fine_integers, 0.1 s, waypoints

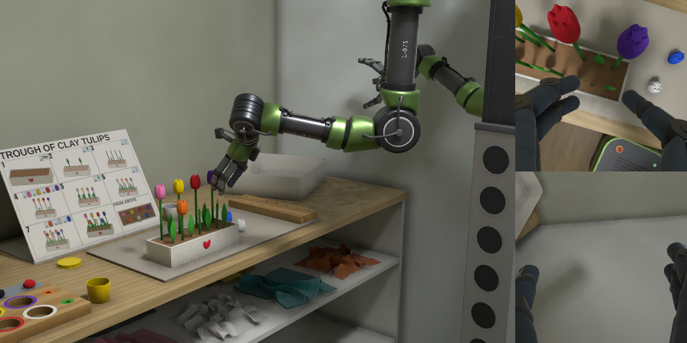R 572 -253 372, 99 -7 -12, 12 0 99, 126, tips 0 -75 146, 12 74 147, -12 74 147. L 443 437 174, 44 17 -88, 35 -94 -1, 43, tips 0 31 146, 12 -30 147, -12 -29 146. Base. Camera -872 1472 611, 73 -64 -23, -66 -75 0
57187,-25315,37232,13289,12447,10973,12610,0,-7490,14557,1152,7371,14671,-1151,7370,14671,44318,43744,17423,-29190,-5174,-7233,4302,0,3064,14560,1152,-2956,14687,-1151,-2940,14624,0,0,0

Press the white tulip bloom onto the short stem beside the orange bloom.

57211,-25221,37234,13294,12448,10987,12610,0,-7483,14560,1151,7360,14675,-1152,7360,14675,45552,37838,15370,-29585,-3962,-7601,4215,0,2994,14494,1151,-2893,14684,-1151,-2909,14619,6,-17,-1
